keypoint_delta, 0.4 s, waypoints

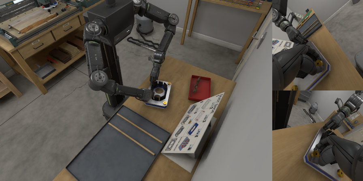R 33 970 706, -1 100 -1, 33 1 95, 18, tips 12 23 104, 20 53 105, 6 54 105, -8 34 53, -18 33 48. L 85 971 892, 0 100 0, 39 0 92, 17, tips 13 -25 104, 20 -53 104, 5 -55 105, -8 -34 54, -18 -33 49. Base. Camera 1873, -4 78 63, 100 5 0

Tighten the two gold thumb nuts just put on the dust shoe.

R498500500494501526508501476t501516495i499494498m499491496r500500497l501500497 L502499500506499476497499521t501491497i499503499m500506498r500500497l501500497 B500500500
